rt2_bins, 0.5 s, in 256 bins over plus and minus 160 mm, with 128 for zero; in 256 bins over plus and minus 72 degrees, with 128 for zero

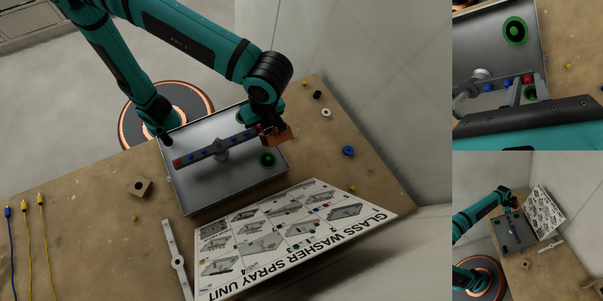R 457 373 121, 0 0 -100, -11 99 0, 27. Camera 725 220 712, -36 6 -93, 29 95 -6

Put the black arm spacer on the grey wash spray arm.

0 122 145 155 128 128 128 194
